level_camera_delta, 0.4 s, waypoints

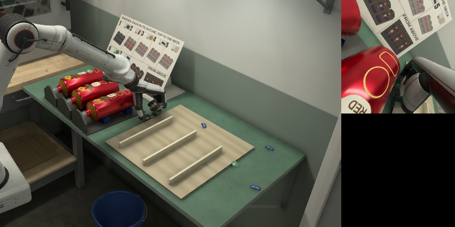R -10 944 1402, 25 94 -24, 70 0 72, 8, tips 24 46 155, 25 88 157, 9 62 105, -14 57 94, -30 56 85. Base. Camera 949, 4 55 84, 100 -7 0

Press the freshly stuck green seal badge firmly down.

R504483501500498501501t500500500i499499500m501499500r500500499l500500500 B500500500
